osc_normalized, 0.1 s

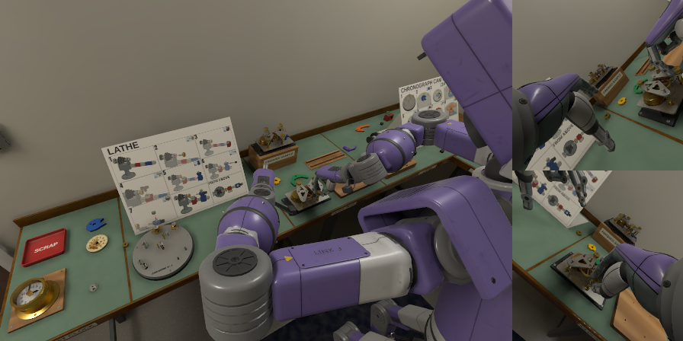R 430 63 75, 9 2 -100, 98 20 9, 7, tips 13 38 123, 25 59 126, 6 60 125, -10 43 56. L 494 248 119, 41 -20 -89, -75 48 -45, 96, tips 15 12 123, 24 -105 124, 6 -106 125, -10 -40 66. Base. Camera 0 539 713, 66 -34 -67, -45 -89 0

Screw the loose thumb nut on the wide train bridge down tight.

[0.000, 0.000, 0.000, 0.000, 0.000, 0.000, 1.00, 0.000, 0.000, 0.000, 0.000, 0.000, 0.000, 0.000, 0.000, 0.000, 0.000, 0.000, 0.000, 0.000, 0.000, 0.000, 0.000, 0.000, 0.000, -1.00, 0.000, 0.000, 0.000, 0.000, 0.000, 0.000, 0.000, 0.000, 0.000, 0.000, 0.000, 0.000, 0.000, 0.000, 0.000]
